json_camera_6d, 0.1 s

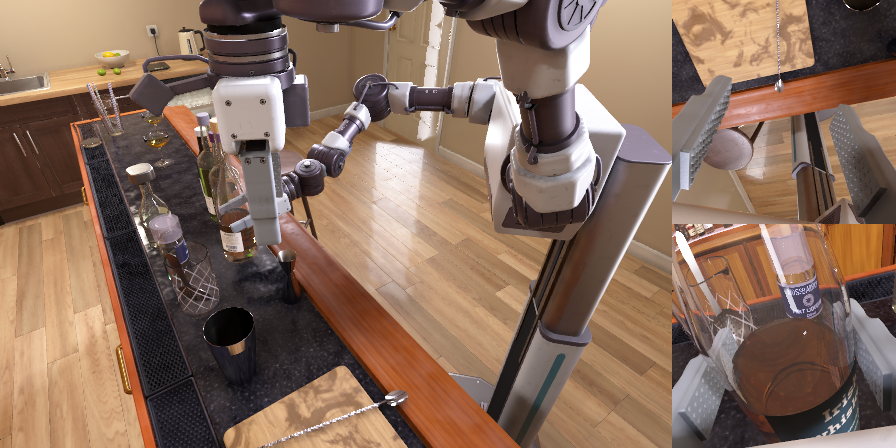R -252 -12 919, -82 46 -34, -55 -48 68, 77. L -66 -13 398, 2 82 58, -8 -57 82, 73. Camera 647, -2 -81 -59
{"right": {"position": [-0.252, -0.012, 0.919], "rotation": [-0.154, -0.746, -0.647, -0.550, -0.480, 0.684], "gripper": 0.077}, "left": {"position": [-0.066, -0.013, 0.398], "rotation": [-0.996, 0.063, -0.059, -0.084, -0.572, 0.816], "gripper": 0.073}}

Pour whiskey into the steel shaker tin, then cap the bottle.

{"right": {"position": [-0.250, -0.005, 0.924], "rotation": [-0.152, -0.748, -0.646, -0.547, -0.481, 0.685], "gripper": 0.069}, "left": {"position": [-0.064, -0.013, 0.398], "rotation": [-0.996, 0.063, -0.059, -0.085, -0.572, 0.816], "gripper": 0.073}}
